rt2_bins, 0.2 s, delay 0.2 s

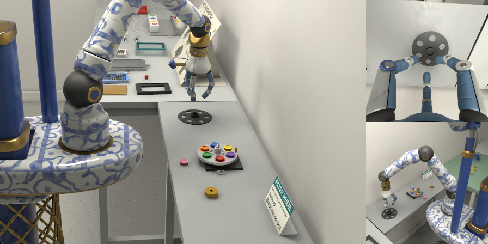R 432 298 94, 0 -1 -100, 45 89 -1, 42, tips 0 -29 147, 25 14 146, -25 14 146. Base. Camera 161 -1380 817, 12 89 -44, 99 -12 4

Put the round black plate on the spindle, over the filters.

0 128 129 128 127 128 130 180 128 128 128 128 128 128 128 128 128 128 128 128
